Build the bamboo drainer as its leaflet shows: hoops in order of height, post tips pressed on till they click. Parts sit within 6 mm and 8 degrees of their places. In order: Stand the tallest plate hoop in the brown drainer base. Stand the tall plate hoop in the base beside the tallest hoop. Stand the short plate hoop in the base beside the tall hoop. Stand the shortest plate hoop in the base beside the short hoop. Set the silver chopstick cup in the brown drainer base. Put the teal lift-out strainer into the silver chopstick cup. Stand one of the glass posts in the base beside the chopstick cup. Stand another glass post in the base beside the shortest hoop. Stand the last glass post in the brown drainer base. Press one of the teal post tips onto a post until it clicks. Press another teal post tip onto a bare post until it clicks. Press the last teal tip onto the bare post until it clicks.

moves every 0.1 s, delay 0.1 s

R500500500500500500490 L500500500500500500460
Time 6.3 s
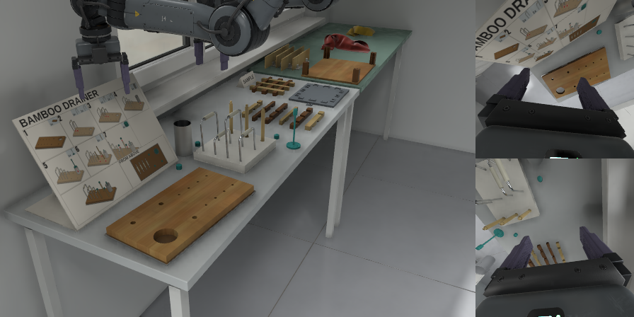C528 R478614630499600500418499558094e558548587 L420597517500600501595500532094e501549477

R501499503502498500500 L499499502500504502460
R501497508504495501500 L498496504500510504460
R503495513506492502500 L498493507499517508460
R504494516509489502500 L497490511498523511462
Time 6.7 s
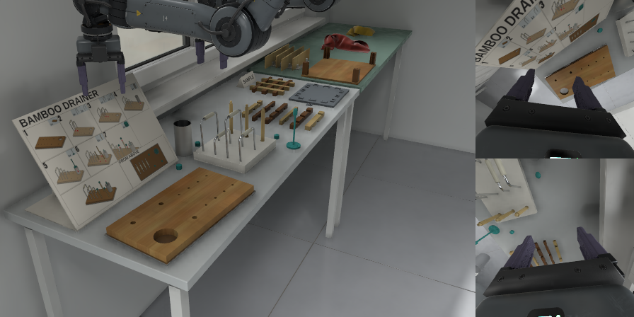C528 R479613632498600504416496553084e559549588 L419596518495600501598504521068e502550477

R504493518510486502500 L497488514497528513500
R504491520511484502500 L497487515496530514500
R504490521513483501500 L497486516495531514500
R505490521513483500500 L499486517494531513500
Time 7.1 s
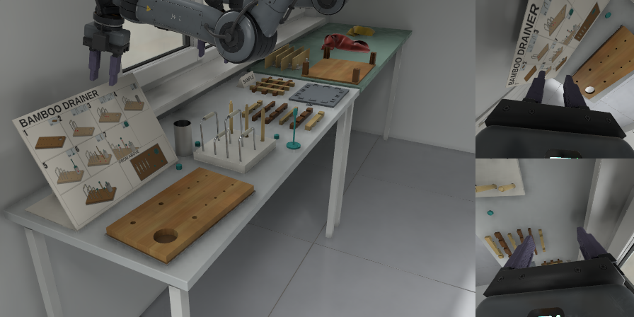C528 R480609641492598519406486532084e566551592 L418590524475597502594524478038e504552472

R505488522513482500500 L500486517493531514500
R505488521514482499500 L500486518493531514500
R506488519514482498500 L502486518492531514500
R505487518514481497500 L503485519490531515500
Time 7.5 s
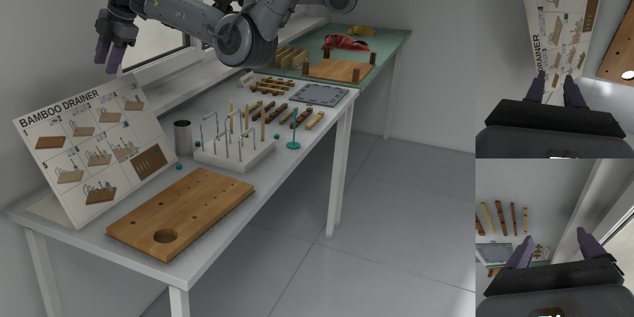C528 R483604650485592537401484501084e575551600 L418584532457590507566536434038e504553466

R505487518514481496500 L505485519489531515500
R505487517514481495500 L506485520489531515500
R505487516515480495500 L507486521489530515500e481488481
R505486516515480494500 L509486520488530515500e477484481
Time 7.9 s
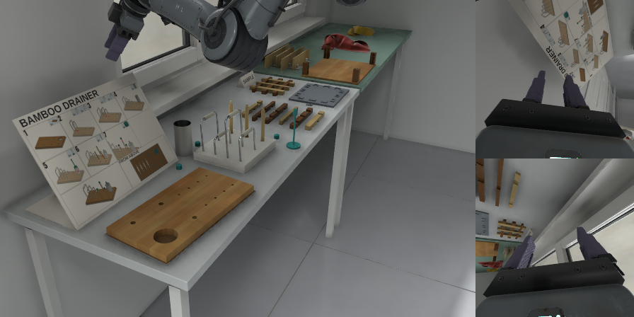C528 R485598658478583551405493469084e584548611 L420577541443580516518532407038e499551457

R505486515515481493500 L510486520487530516500e475481482
R504486513515481492500 L511487521486530517500
R505487512515480491500 L513488521485530517500
R506487511515480491500 L515488522485529517500
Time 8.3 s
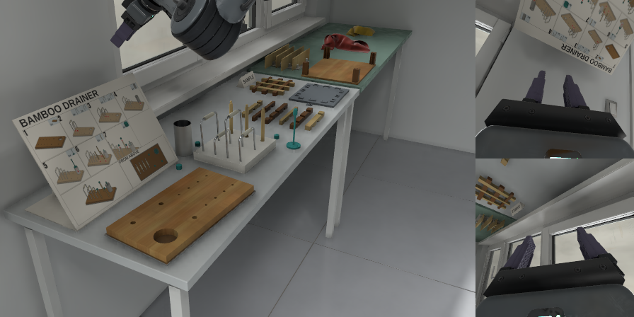C528 R487592664469572562419514443084e592539623 L425571550434569529467508406038e487542449

R506487511516480490500 L517489521485529517500
R506488510516480489500 L517490520485529518500
R506488508516479488500 L518491520485528519500
R507488507517479487500e509471519 L521492520484528520500
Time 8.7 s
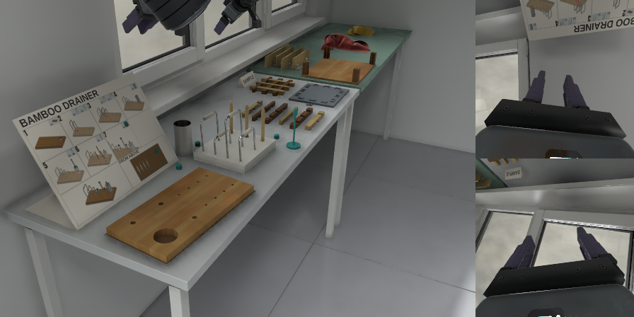C528 R489586669459562567445542428084e598527634 L433567560432559544432473431038e475529446

R507489507517480487500e507472517 L523493520484528520500
R507490506517480486500 L523494518484528520500
R508491504517479485500 L524496517484528521500e485471511
R509492503518479485500 L525497517484528522500e487473514
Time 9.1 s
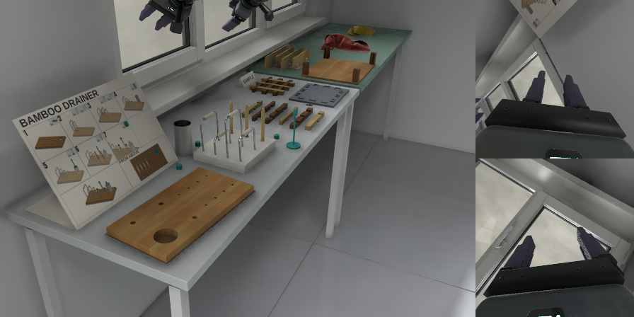C528 R493581671450553568480570431084e602515641 L443564568437552558426438475038e467516448

R509493503518479485500 L526498517484527522500e489475515
R509495502517479484500 L528500515484527522500
R510495501518480484500 L528500514485528522500
R511496500518480484500 L528502513486528522500
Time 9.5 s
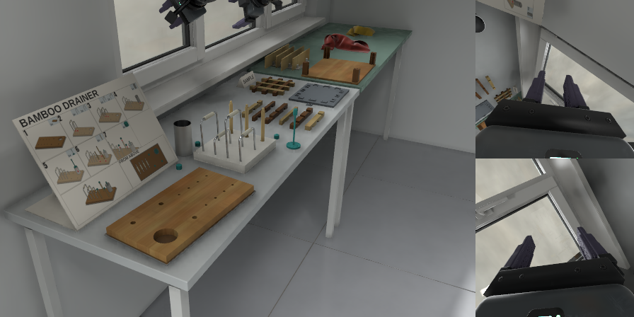C528 R497579673440548564519586453084e606507645 L455563576448548571451415521038e461504455

R513497500517479483500 L529504511486527523500
R514498500517479483500 L530504510486527523500e496477520
R515499499517479483500 L530505508487527523500
R515500498517479483500 L529507507488527522500
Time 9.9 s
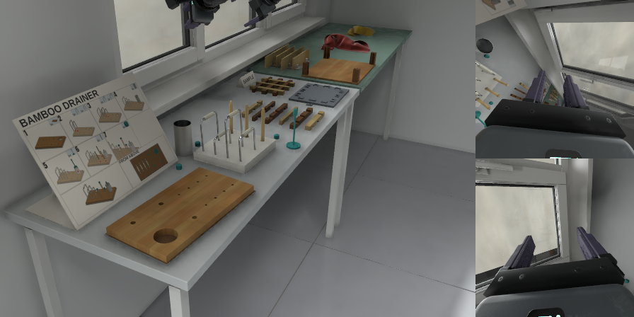C528 R503577672433548557551585489084e613501646 L468565581463548579498414552038e459495463

R517501498517479483500 L530509505488528522500e500490512
R518502498516479483500 L529508504489528522500e500494507
R520503498515479483500 L529509501490528521500e501500506
R521502497515479484500 L529510500491528521500e501497508
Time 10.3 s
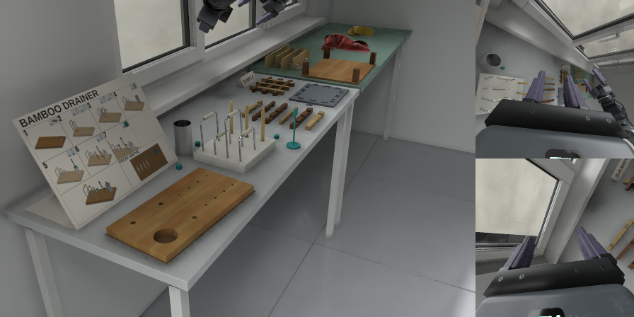C528 R511578672429552547569567529084e620495646 L481569583480553582549433555038e459490469

R522502497514479484500 L529511499491528520500e501497508
R523503498513479484500 L528511497491528519500e501496508
R524504497513479485500 L528512495492529519500e501498507
R526504496512479485500 L527512494494530518500e502494512
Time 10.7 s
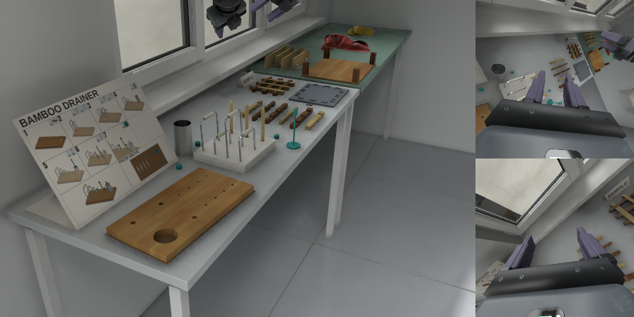C528 R521579671429561536566539564084e628488645 L494573582498562579586461533038e459489472

R527503496511479485500 L526512492494529517500e502495511
R526501496510479487500 L525511491494529516500e502496510
R526502495509480488500 L525512489495529514500e503496512
R525502496508483489500 L522511489496528513500e502497509
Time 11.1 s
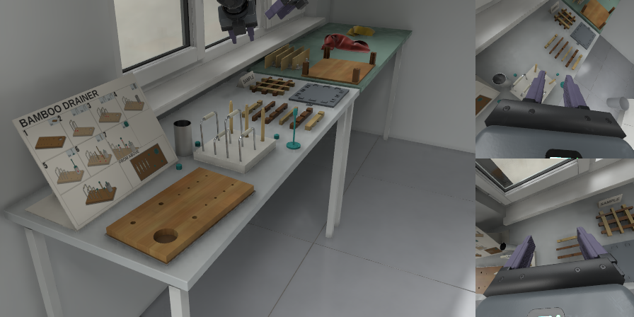C528 R533580669433570525547514587084e635482643 L505579579515570569599487492038e460487477

R520501497506486491500 L518509490497523511500e502498508
R517501498504488493500 L513507492497517507500
R511500498502492495500 L508504495498511504500
R504500500501497498500
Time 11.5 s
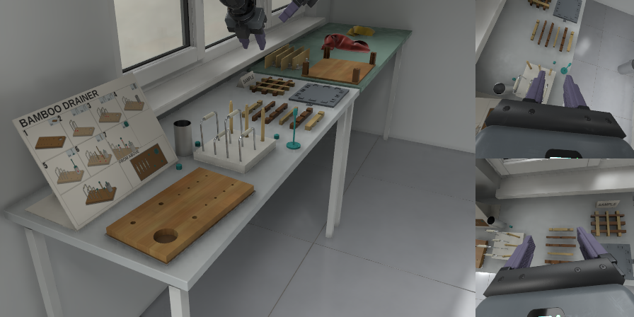C528 R542581668438576518529501596084e640479640 L513582575526576559592500461038e461485481

hold
hold
L500500500
B502504500
